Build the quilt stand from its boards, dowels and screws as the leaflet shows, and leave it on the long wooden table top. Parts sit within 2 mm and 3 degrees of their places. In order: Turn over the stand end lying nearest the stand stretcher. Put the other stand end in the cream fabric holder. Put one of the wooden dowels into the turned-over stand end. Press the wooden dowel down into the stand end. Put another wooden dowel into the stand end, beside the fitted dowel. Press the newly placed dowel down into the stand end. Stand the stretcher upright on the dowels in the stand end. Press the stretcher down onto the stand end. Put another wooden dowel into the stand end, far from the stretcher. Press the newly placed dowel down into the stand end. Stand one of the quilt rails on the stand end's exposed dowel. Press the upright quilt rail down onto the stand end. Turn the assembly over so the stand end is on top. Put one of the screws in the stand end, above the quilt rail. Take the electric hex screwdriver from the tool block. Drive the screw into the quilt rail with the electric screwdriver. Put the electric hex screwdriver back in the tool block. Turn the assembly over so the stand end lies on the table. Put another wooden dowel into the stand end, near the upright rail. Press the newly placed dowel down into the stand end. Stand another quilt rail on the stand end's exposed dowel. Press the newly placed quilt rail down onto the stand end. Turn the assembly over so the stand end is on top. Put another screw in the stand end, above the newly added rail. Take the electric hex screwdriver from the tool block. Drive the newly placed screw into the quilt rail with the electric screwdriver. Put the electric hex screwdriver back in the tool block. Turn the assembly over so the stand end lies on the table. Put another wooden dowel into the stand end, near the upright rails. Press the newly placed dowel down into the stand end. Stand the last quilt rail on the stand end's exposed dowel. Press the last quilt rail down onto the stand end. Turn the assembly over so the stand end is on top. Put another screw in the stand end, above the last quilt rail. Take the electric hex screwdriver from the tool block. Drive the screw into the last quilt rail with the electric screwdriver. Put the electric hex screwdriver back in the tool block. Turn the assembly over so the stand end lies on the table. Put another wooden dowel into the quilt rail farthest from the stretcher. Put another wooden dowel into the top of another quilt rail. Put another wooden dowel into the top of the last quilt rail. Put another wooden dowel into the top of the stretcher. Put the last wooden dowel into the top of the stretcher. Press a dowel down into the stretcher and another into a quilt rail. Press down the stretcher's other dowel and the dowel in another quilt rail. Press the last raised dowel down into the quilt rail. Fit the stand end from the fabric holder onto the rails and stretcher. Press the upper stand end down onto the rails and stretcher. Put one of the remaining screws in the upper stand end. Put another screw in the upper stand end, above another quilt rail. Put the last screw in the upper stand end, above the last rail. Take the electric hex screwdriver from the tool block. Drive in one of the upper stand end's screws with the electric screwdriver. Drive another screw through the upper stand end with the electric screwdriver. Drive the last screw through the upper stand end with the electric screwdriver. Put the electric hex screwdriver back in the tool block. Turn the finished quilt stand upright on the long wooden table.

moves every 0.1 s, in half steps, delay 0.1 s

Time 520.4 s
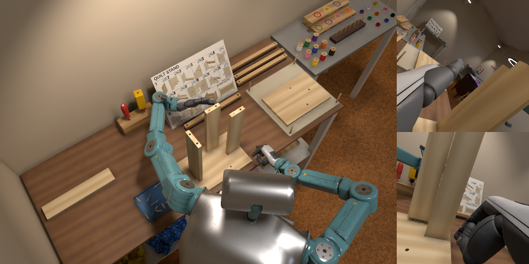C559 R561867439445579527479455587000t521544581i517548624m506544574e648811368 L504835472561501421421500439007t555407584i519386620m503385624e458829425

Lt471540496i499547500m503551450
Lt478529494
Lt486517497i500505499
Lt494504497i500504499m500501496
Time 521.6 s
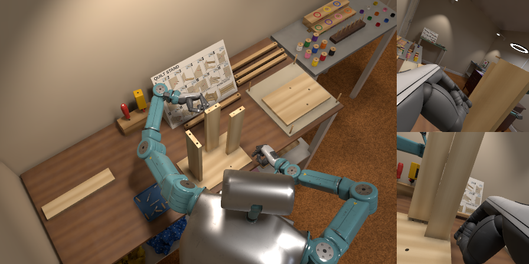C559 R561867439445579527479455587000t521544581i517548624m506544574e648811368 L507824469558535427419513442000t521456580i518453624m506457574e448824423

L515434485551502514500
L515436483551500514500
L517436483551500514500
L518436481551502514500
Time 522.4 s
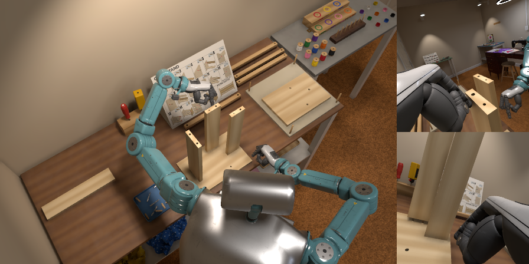C559 R561867439445579527479455587000t521544581i517548624m506544574e648811368 L513799464543586474413532462000t521456580i518453624m506457574e442810423

L515454483545500514500
L511484489531502511500
L507512493518502506500
L502528498
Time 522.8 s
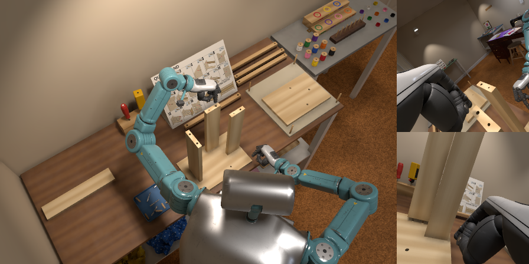C559 R561867438445579528479455587000t521544581i517548624m506544574e648811368 L516793462535594499410533472000t521456580i518453624m506457574e442807423

L500524500
hold
L500504500
hold
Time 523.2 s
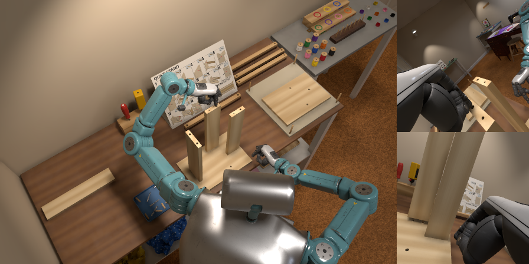C559 R561867439445579527479455587000t521544581i517548624m506544574e648811368 L516797462535594501410533472000t521456580i518453624m506457574e440809422

hold
L500502498
L502504498
L502510498
L500514500
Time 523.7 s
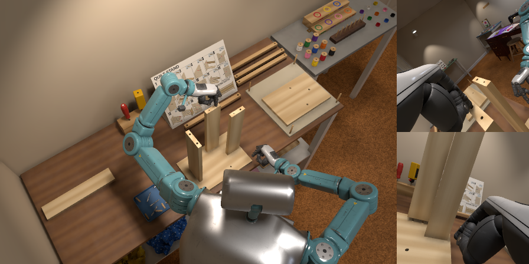C559 R561867439445579528479455587000t521544581i517548624m506544574e648811368 L516797462535594501410533472000t521456580i518453624m506457574e440809421

L500514500
L500518500
L500520500
L500522502
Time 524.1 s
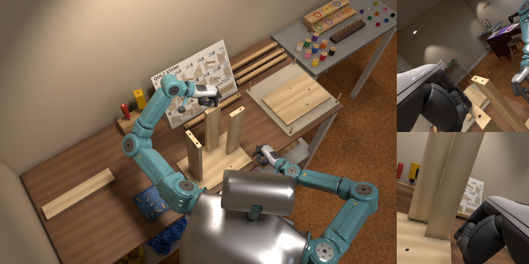C559 R561867438445579528479455587000t521544581i517548624m506544574e648811368 L516799461535594501410534472000t521456580i517452625m506457574e438810420

L500526502
L502530502
L502532502
L502536502
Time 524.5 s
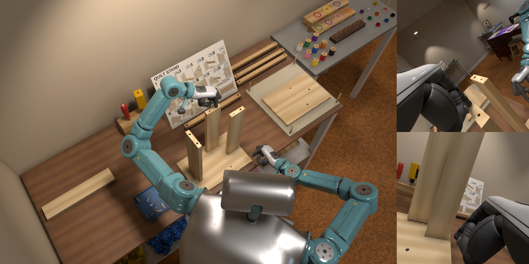C559 R561867438445579528479455587000t521544581i517548624m506544574e648811368 L516800461536593502411535472000t521456580i517451625m506457574e438811419

L502540502i499501500
L502542502
Li500503499
L504538504
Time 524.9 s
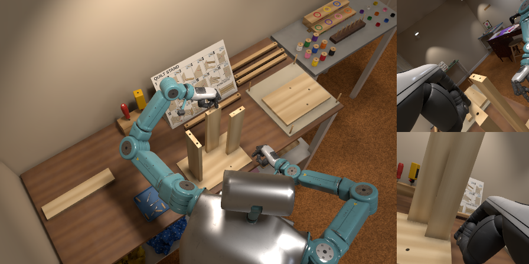C559 R561866438445579528479455587000t521544581i517548624m506544574e648812368 L516801461537593502411536472000t521456580i516447626m506457574e436811418

hold
Li501506498
hold
Li501506498
Li501509497
L504540504i501510497
L502546504
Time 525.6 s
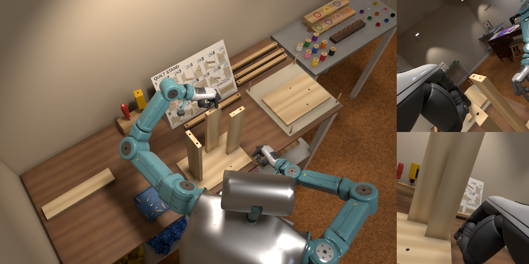C559 R561866438445579528479455587000t521544581i517548624m506544574e648812368 L516801461538593502411537473000t521456580i517449625m506457574e436811418

L500548504
Li501506498
hold
hold
R516490495 L502508502498500504500
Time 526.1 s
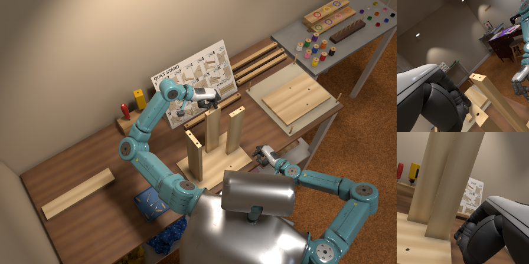C559 R561866438445579528479455587000t521544581i517548624m506544574e648812368 L516802461538592503411537472000t521456580i517450625m506457574e436811417

R535476485 L500474500500500502500i501507497e505484508
R556462475 L496458498502500498500i501508497e505482508
R569450464 L491456489i500502499
R582444461 L491476489500500500500i499496502
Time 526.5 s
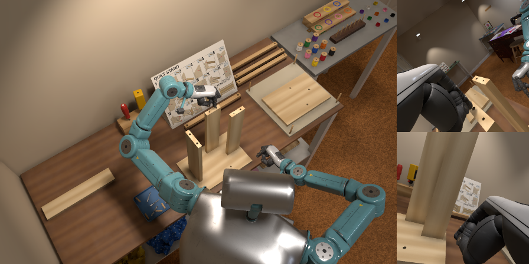C559 R570861434445579528479455587000t521544581i517548624m506544574e657805359 L515796461538592503412538473000t521457580i518457623m506457574e437809419

R586444461 L493492493i499495502
R575450466 L494500497
R561458471 Li500498501
R544472480
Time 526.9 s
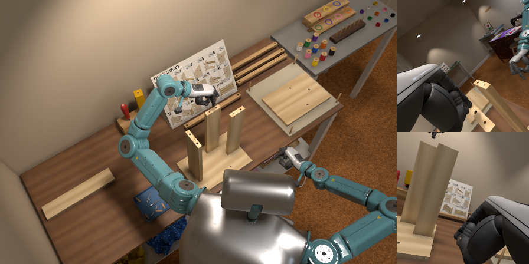C559 R586849426445579528479455587000t521544581i517548624m506544574e666796344 L514794459538592503411538473000t521456580i517452624m506457574e436808418

R529482486
R515492493
L500500500
hold
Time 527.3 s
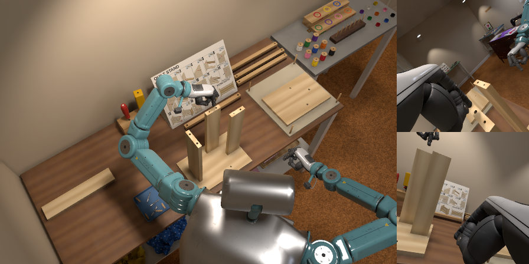C559 R592846424445579528479455587000t521544581i517548624m506544574e668794339 L514794459538592503411537473000t521456580i518452624m506457574e436808418

hold
hold
hold
R514498495 L500482500
R531494487 L500464500
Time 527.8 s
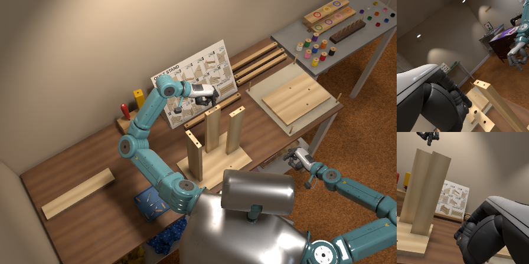C559 R592846424445579527479455587000t521544581i517548624m506544574e668794339 L513793459538592503411538473000t521456580i518452624m506457574e437808419

R552488478 L502462500
R565482471 L502472500
R573480466 L500484500
R575480464
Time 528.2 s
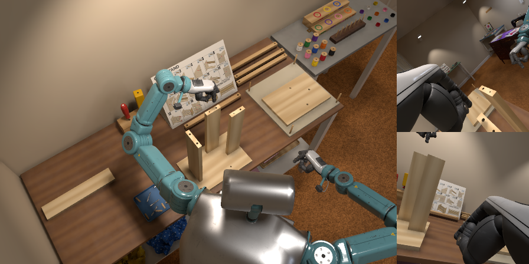C559 R607842417445579528479455587000t521544581i517548624m506544574e671793326 L514787459538592503411537473000t521456580i518452624m506457574e440805422

R569482468e508500430
R558484475
R542490483
R525494490
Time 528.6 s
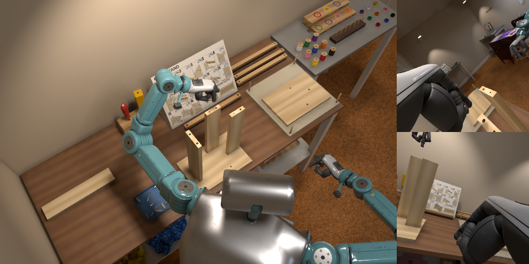C559 R617839412445578528479455587000t521544581i517548624m506544574e672793314 L514787459538592503411537473000t521456580i518452624m506457574e440805422

R512498495
hold
R500500500
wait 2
B500499502
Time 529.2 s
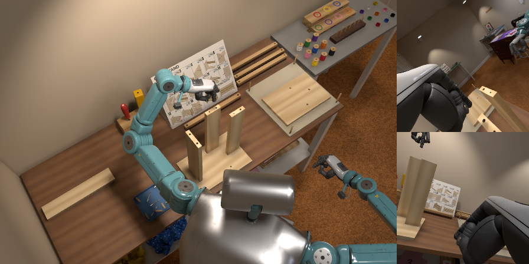C559 R619839412445579528479455587000t521544581i517548624m506544574e672793313 L514787459538592503411537473000t521456580i518452624m506457574e440805422

B502497508
B504493518
B506489527
B508486536
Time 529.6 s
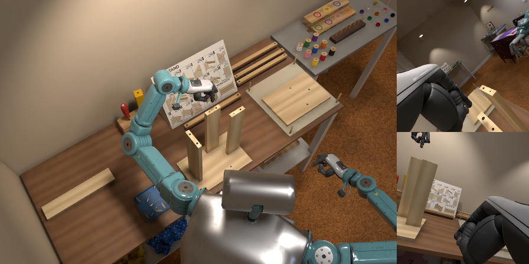C559 R618839415444579525476455586000t521544581i517548624m506544574e676793320 L511787459538592504412538469000t521456580i518452624m506457574e438805418

B511483545
B513480552
B514478559
B515476565
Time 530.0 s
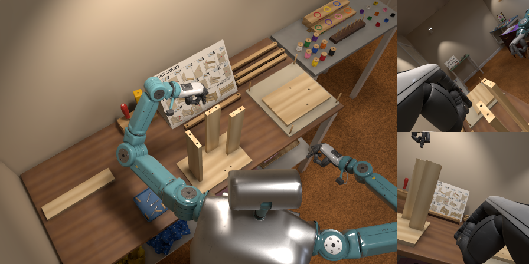C559 R613839427441579517464455582000t521544581i517548624m506544574e685793343 L501787455537592510418538457000t521456580i518452624m506457574e435805403

B517473570
B518472574
B519471578
B520470580
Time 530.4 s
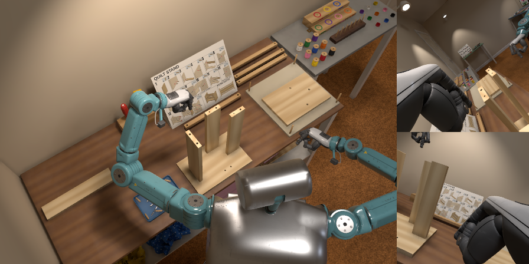C559 R601839446438579502445455570000t521544581i517548624m506544574e691793379 L486787446534592519431538438000t521456580i518452624m506457574e434805381

B520470581
B520470581
B519470579
B519471577
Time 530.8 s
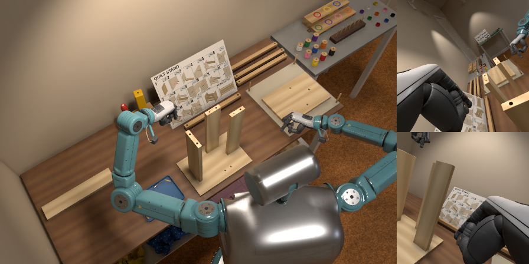C559 R587839460439579488431455556000t521544581i517548624m506544574e688793418 L474787435529592525446538425000t521456580i518452624m506457574e438805358

B518473573
B517474569
B515476564
B513478558
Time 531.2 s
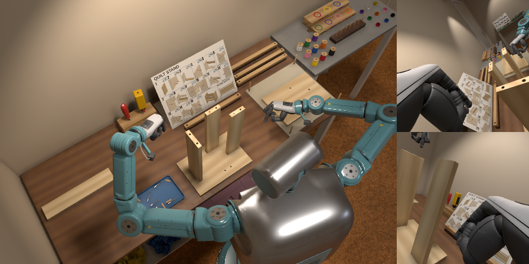C559 R569839471443579475420455540000t521544581i517548624m506544574e678793451 L465787422523592531464538415000t521456580i518452624m506457574e447805339

B512481550
B510484542
B508487534
B506490525
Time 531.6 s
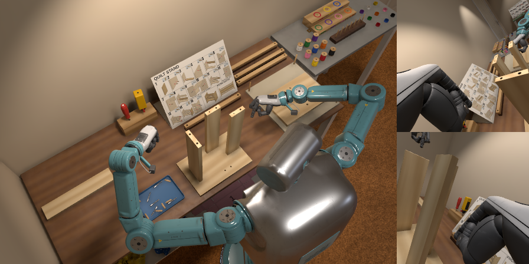C559 R557839476447579467415455528000t521544581i517548624m506544574e668793470 L461787412518592534476538410000t521456580i518452624m506457574e454805329

B503494516
B501498507
hold
hold
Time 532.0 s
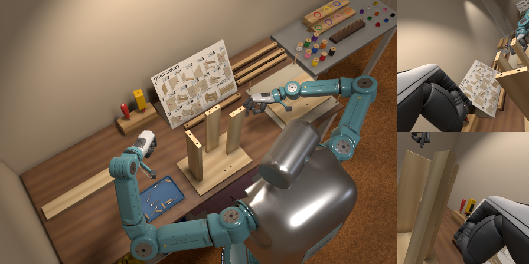C559 R553839477449579465414455524000t521544581i517548624m506544574e665793474 L460787409516592535480538409000t521456580i518452624m506457574e456805326

hold
hold
Lt500500506i499492502m500500503
Lt499505525i499476505m499498518
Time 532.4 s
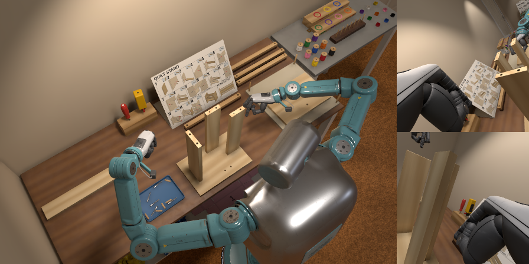C559 R553839477449579466414455525000t521544581i517548624m506544574e665793474 L460787409516592535480537409000t521456580i518452625m506457574e456805326

Lt496527541i501456502m498479540
Lt495550536i502456499m498446546
Lt496550518i503467496m499448531
Lt498529502i503481496m500464510
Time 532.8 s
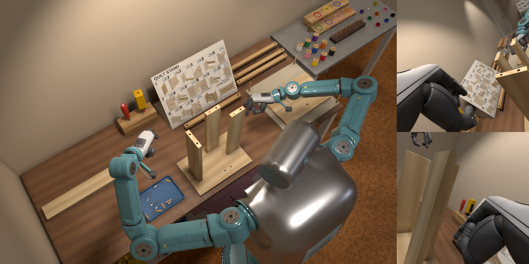C559 R553839477449579465414455525000t521544581i517548624m506544574e665793474 L460787409516592535480537409059t516490625i518409628m504424623e456805326

Lt499512497i503490497m500483499
Lt500505498m500489499
Lt500504499
Ri500501500
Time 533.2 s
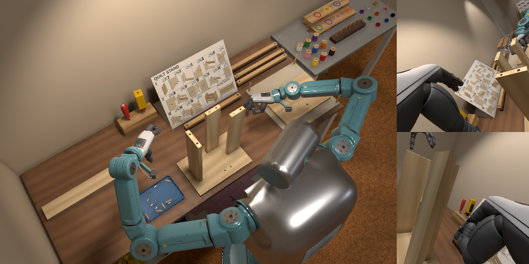C559 R553839477449579465414455525000t521544581i517548624m506544574e665793474 L460787409516592535480537409096t515511623i521397625m504395625e456805326

Rt499500511i499512503m500500506 Li500497499
Rt497488533i499531505m499507526
Rt495461542i501542502m498533545
Rt495449530i503539498m498555542
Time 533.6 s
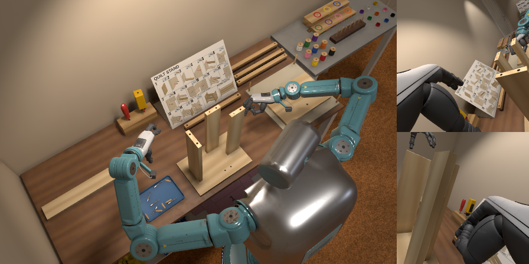C559 R553839477449579465414455525015t518533613i516576629m505551602e665793474 L460787409516592535480537409096t515512623i521396625m504394625e456805326

Rt497458511i505530495m499549523
Rt499478500m500531506
Rt500490498m500514500
Rt500495499m500508500
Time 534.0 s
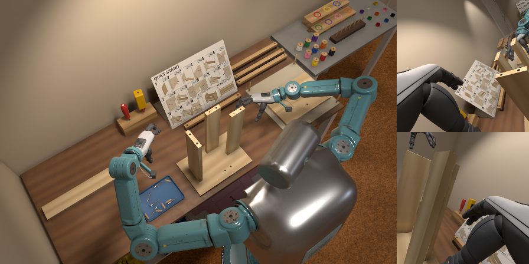C559 R553839477449579465414455525096t515492624i521605624m504601626e665793474 L460787409516592535480537409096t515512623i521395625m504394625e456805326

Rt500497499m500504499
hold
hold
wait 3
Le502484482
